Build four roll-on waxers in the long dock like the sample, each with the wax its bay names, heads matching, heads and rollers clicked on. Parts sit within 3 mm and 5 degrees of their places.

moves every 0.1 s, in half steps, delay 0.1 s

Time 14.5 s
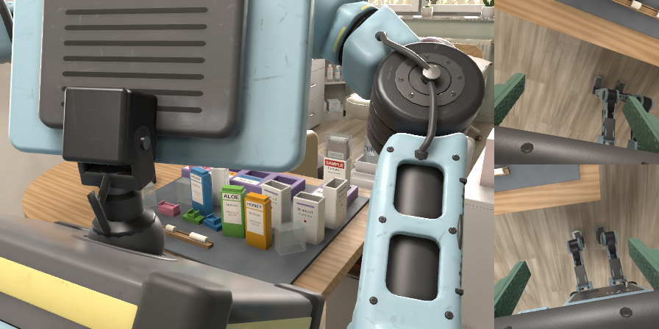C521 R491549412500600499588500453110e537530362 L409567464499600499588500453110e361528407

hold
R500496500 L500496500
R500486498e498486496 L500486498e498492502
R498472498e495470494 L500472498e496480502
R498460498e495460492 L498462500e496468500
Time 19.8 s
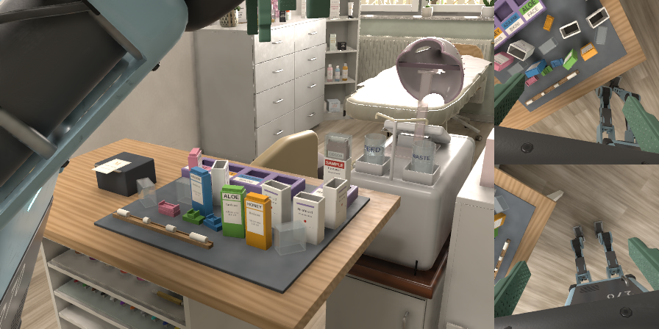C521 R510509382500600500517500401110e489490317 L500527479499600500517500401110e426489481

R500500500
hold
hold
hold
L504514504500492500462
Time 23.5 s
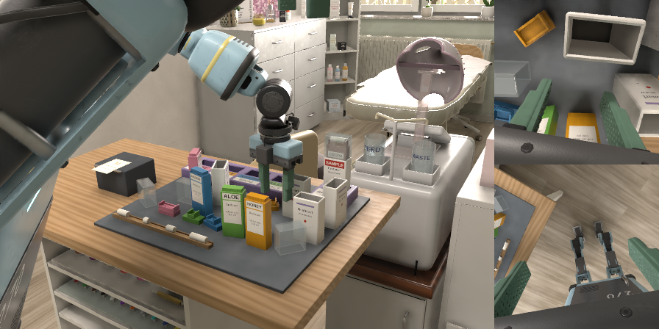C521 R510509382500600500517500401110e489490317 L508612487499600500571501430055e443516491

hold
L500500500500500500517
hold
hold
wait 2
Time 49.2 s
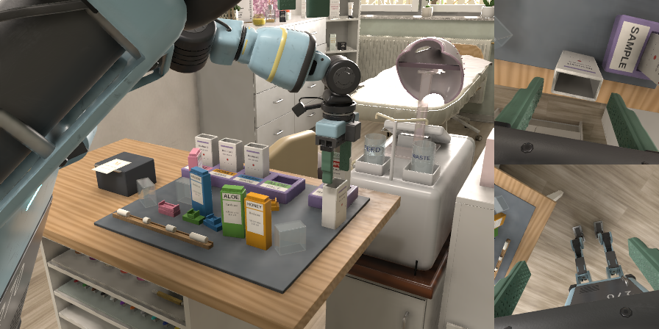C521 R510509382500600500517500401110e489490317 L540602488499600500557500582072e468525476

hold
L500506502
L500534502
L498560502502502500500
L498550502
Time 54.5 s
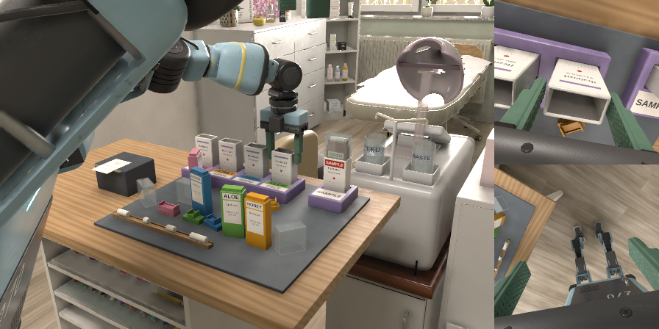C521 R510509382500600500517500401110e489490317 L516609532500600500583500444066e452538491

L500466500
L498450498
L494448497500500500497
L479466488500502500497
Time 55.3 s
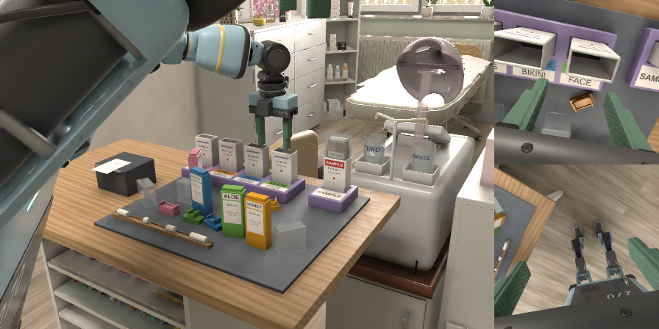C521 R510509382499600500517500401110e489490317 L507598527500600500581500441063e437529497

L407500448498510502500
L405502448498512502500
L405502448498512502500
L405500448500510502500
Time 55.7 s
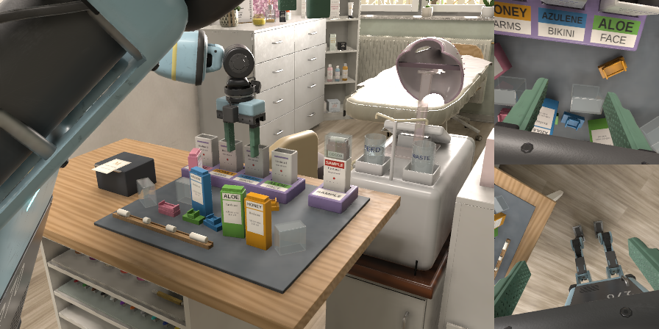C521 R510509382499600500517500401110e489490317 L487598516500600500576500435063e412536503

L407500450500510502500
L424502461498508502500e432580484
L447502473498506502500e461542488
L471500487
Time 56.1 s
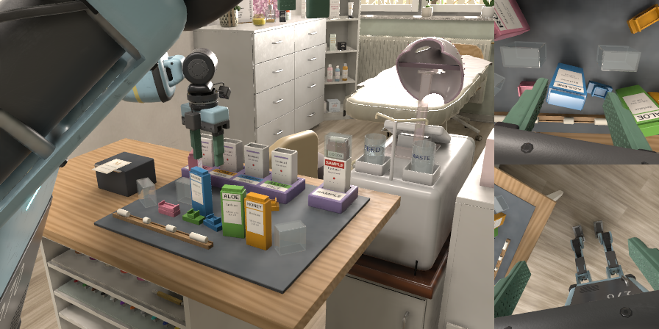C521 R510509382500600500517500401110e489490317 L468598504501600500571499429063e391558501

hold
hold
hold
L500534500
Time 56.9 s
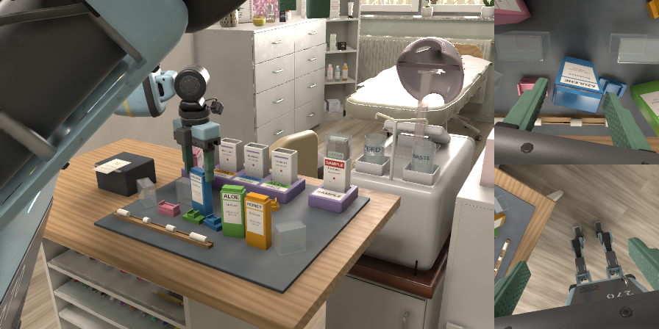C521 R510509382500600500517500401110e489490317 L465608503499600500570500429063e389560500

hold
hold
L500500500500502500484
hold
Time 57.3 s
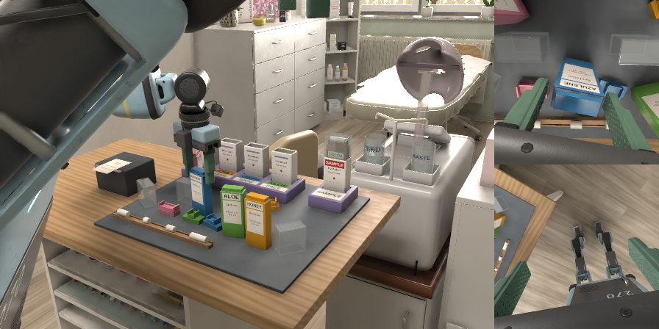C521 R510509382500600500517500401110e489490317 L465608503500600500570500428062e389560500

hold
hold
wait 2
L500486500
L502468502
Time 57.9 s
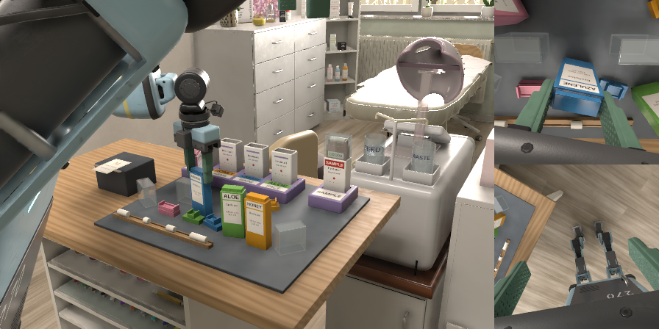C521 R510509382500600500517500401110e489490317 L465608503500600500570500428050e389560500

L507444507500498500500
L513424515
L525416528500496500500
L534420539500494500500
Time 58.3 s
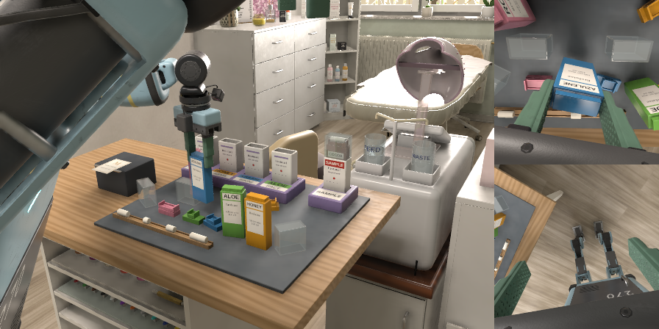C521 R510509382500600500517500401110e489490317 L466597505500600500570500429050e391557501

L543428550500492500500
L549438558502490500500
L556456563502490500500
L558472567500490500500
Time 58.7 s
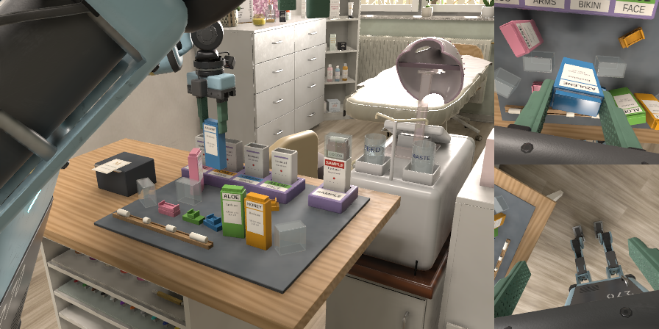C521 R510509382500600500517500401110e489490317 L477580517499600500575500434050e405539504

L561486573500490500500
L563496575502490500500
L560500569502490500500
L554502561502490500500
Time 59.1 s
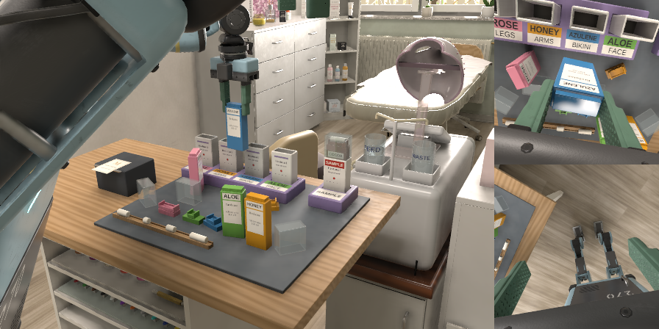C521 R510509382500600500517500401110e489490317 L488577531499600499579500439050e418528502

L541502549502492500500
L527502534
L514502519502498500500
L505502508
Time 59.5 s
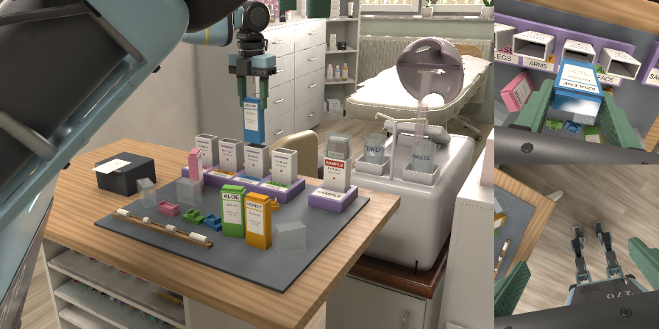C521 R510509382500600500517500401110e489490317 L498577543499600500583501444050e438525496

L500500502
hold
hold
L500506500
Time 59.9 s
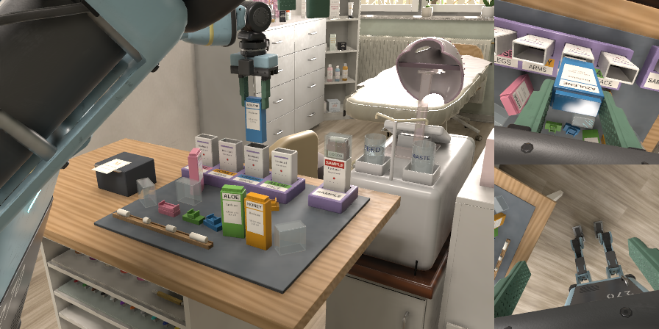C521 R510509382500600500517500401110e489490317 L498577543499600500583501444050e438525496

L500514500
L498524500
L498528502
L500544502
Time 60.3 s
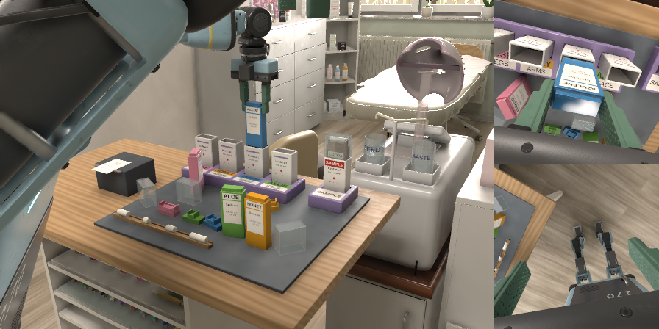C521 R510509382500600500517500401110e489490317 L498581543499600501583501444050e437527497

L500560500
L500570498
L500572500
L500560500
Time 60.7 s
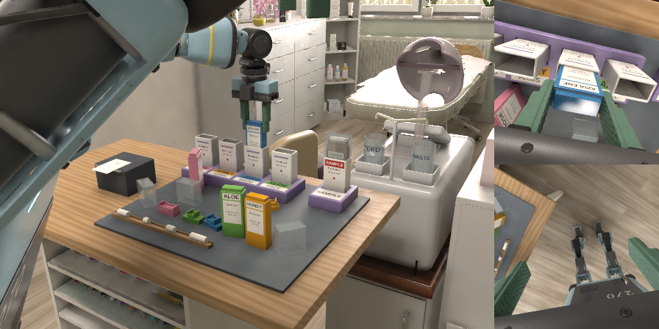C521 R510509382500600500517500401110e489490317 L498594543499600500583501444050e437530498

L500538500
L500518500
hold
hold
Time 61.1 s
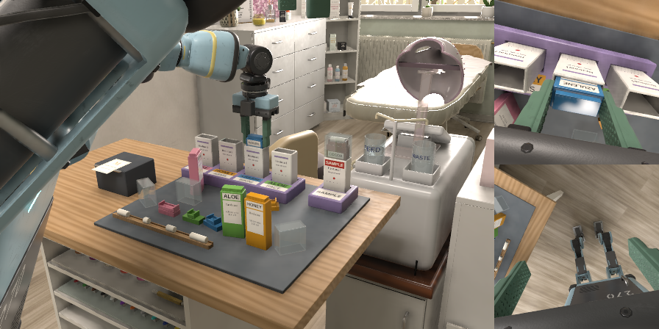C521 R510509382500600500517500401110e489490317 L498602543499600500583501444050e438534498

hold
hold
L500500500500500500508
hold
hold
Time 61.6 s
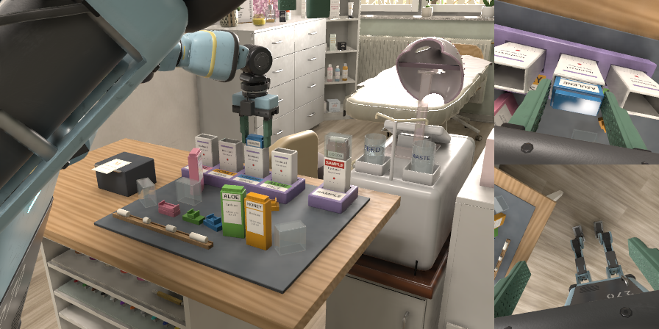C521 R510509382500600500517500401110e489490317 L498602543499600500583501444058e438534498

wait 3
L500484500
L500468500
L500462500
L498466498498502500500
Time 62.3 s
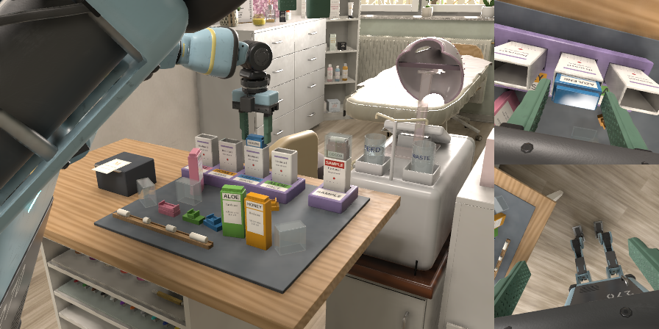C521 R510509382500600500517500401110e489490317 L498597543499600501583501444058e437532498

L486480495498512500500
L469494495500524500506
L447500493500540500500
L431500488500554500500
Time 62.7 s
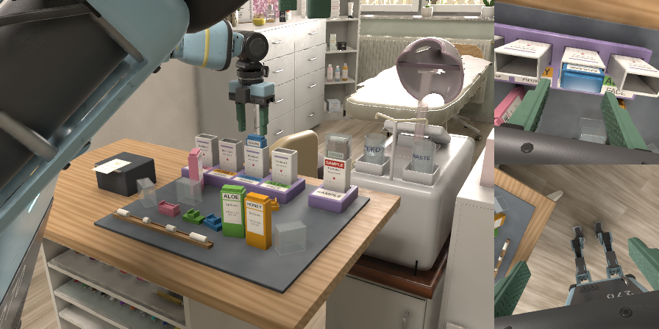C521 R510509382499600500517500401110e489490317 L495594543499600500577501437059e432531499

L424500485500562500500
L424500485500562500500
L424500485500562500500
L424502485500562500500
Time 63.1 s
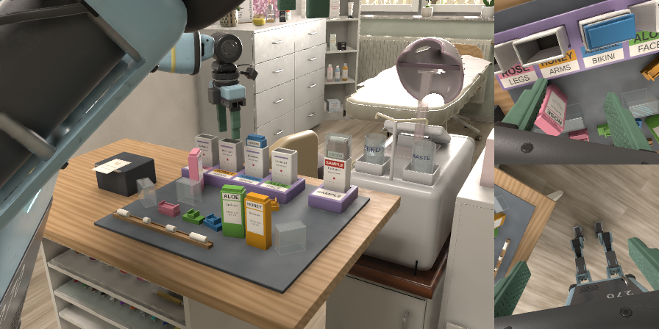C521 R510509382499600500517500401110e489490317 L479594539500600500543500410064e411537503

L426506485498560502500e429566496
L430510486498556502500e441556491
L447518491500542502500
L467526495500528500500
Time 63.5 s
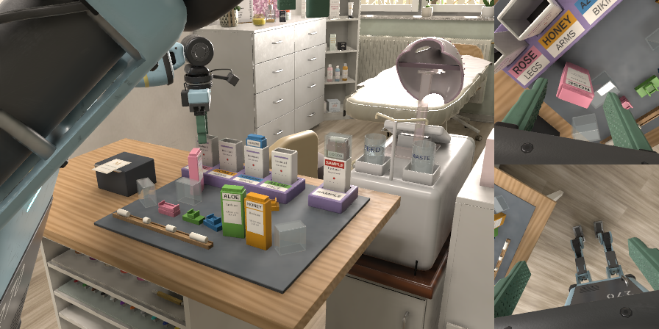C521 R510509382500600500517500401110e489490317 L463595536500600500498500400064e395551503

L486518497
hold
L500500500500500502500
hold
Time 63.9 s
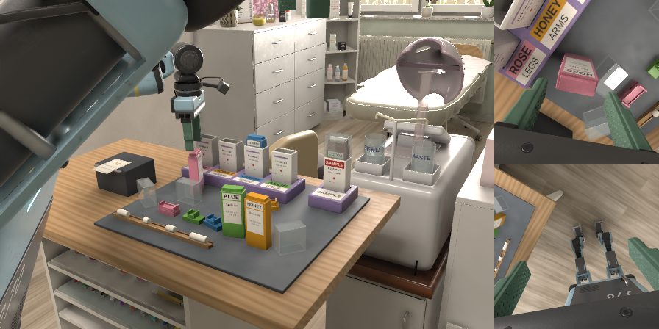C521 R510509382500600500517500401110e489490317 L459599535500600500485500401064e391555501

L500506500
L500534500
L500558500
L500546500
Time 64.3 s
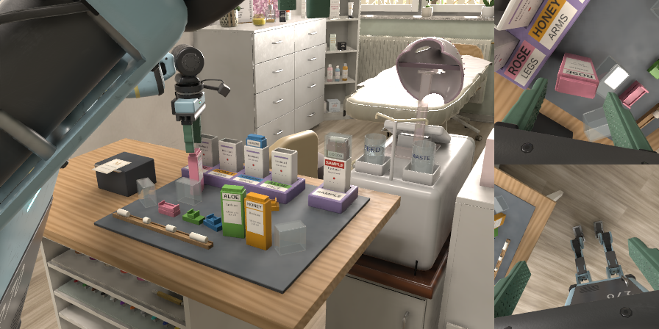C521 R510509382500600500517500401110e489490317 L459604535499600500485500401064e390556501

L500522500
hold
hold
L500500500500500500483
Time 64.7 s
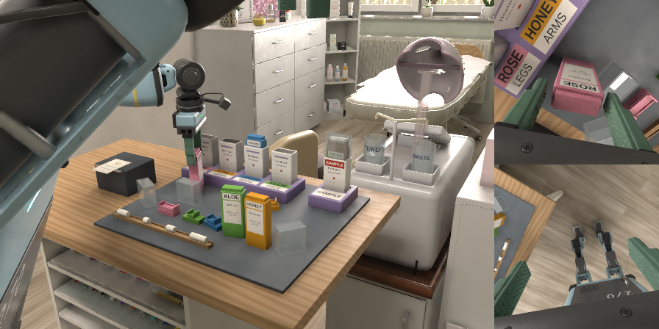C521 R510509382500600500517500401110e489490317 L459608535499600500485500401064e390557501

hold
hold
hold
hold
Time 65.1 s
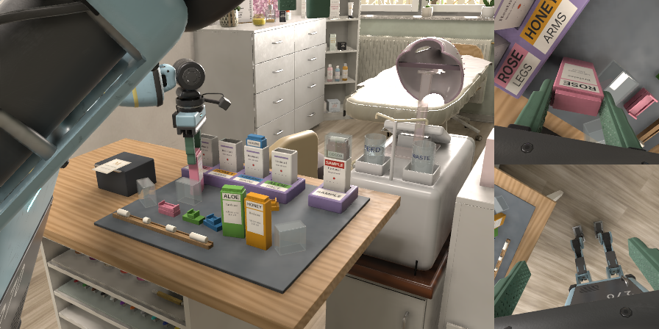C521 R510509382500600500517500401110e489490317 L459608535499600500485500401050e390557501

hold
L500482500
L502460502
L503432508500492500500
L504408518500480500500
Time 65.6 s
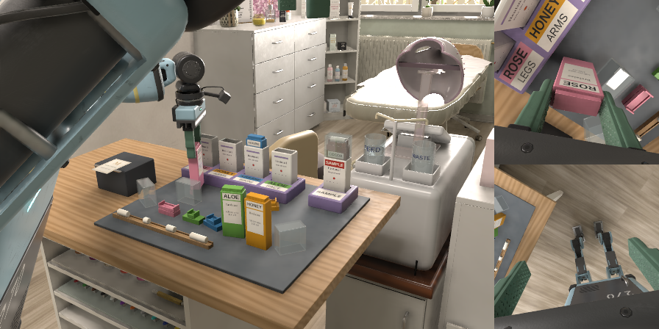C521 R510509382500600500517500401110e489490317 L459602535499600500486500401050e391556501

L507400532500464500500
L508406545500450500500
L509428557500442500500
L512450561500436500500
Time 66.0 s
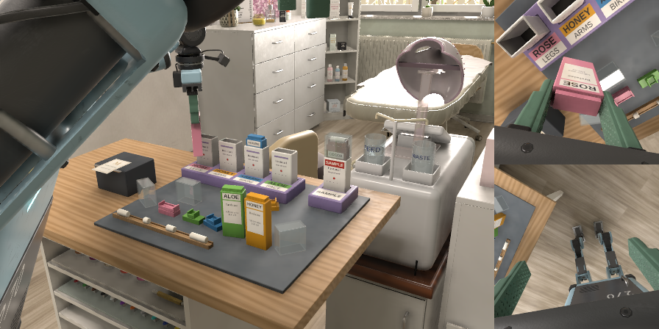C521 R510509382500600500517500401110e489490317 L460582543499600499517500401050e397548503

L512474563500434500500
L510492563500436502500
L510500561502436502500
L511500557502440500500
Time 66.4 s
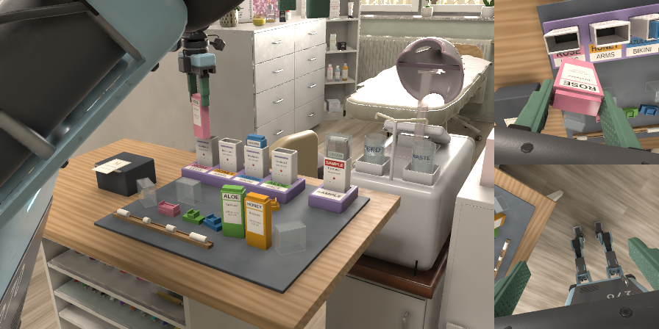C521 R510509382500600500517500401110e489490317 L463577559499600499567500426050e412533503

L508502545502454500500
L507502530502470500500
L503500514502486500500
hold
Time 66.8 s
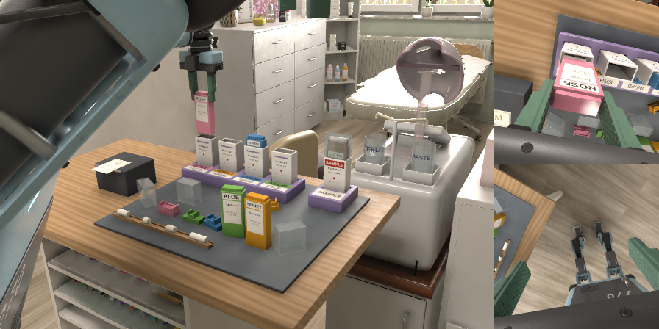C521 R510509382500600500517500401110e489490317 L464577566499600500583500445050e424530501

L498500502500500500500
L498500500
hold
hold
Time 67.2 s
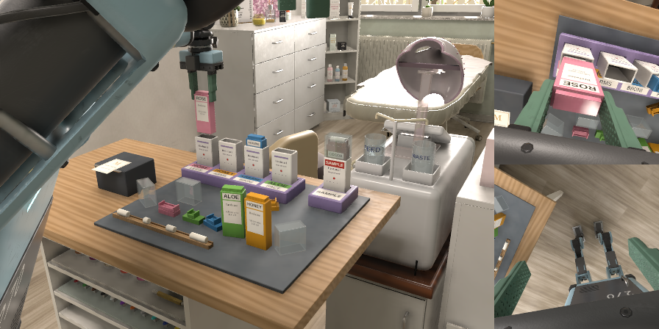C521 R510509382500600500517500401110e489490317 L464577566499600500583500445050e424530501

L498508500
L498518500
L498526500500500502500
L500532500
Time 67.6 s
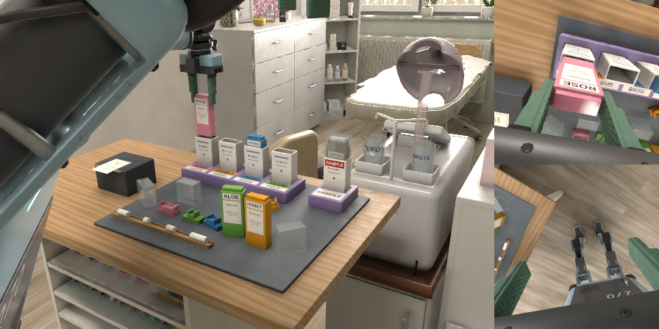C521 R510509382500600500517500401110e489490317 L463581566499600500583501445050e423531502

L500548500
L500564500
L498572500
L500568500
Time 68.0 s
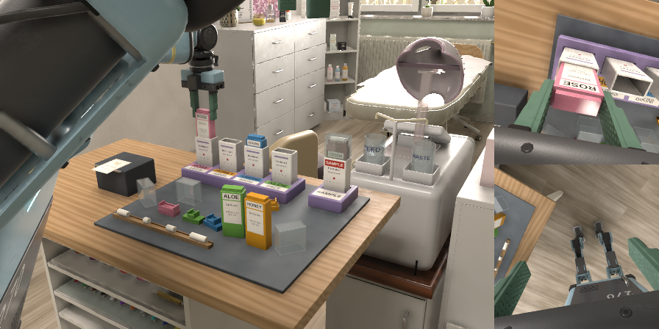C521 R510509382500600500517500401110e489490317 L464592566498600500583501445050e422535502

L500552500
L500532500
L500514500
L500504500
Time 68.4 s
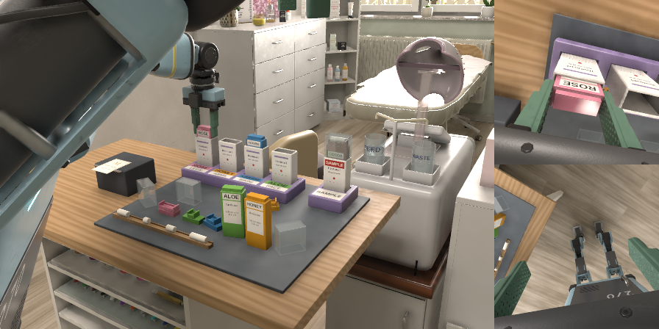C521 R510509382500600500517500401110e489490317 L463602566498600500583501445050e421539503

hold
hold
L500500500500500500508
hold
hold
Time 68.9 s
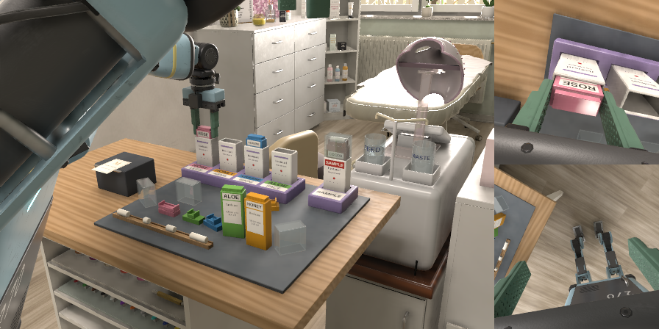C521 R510509382500600500517500401110e489490317 L463602566498600500583501445058e422539503

hold
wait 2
L500482500
L500466500
L500462500
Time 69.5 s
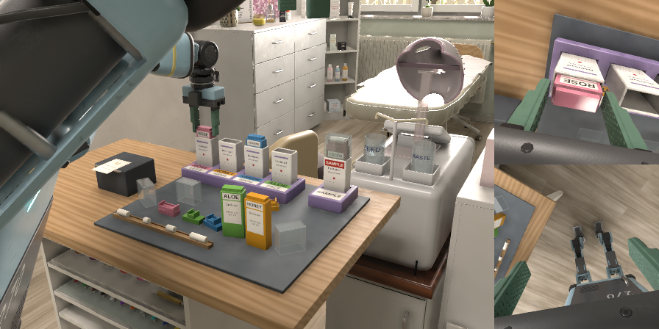C521 R510509382500600500517500401110e489490317 L464599566499600500583501445058e421538503

L500468498500500500497
L503480486500498500500
L507494471e461508508
L511500447500496500500e444518507
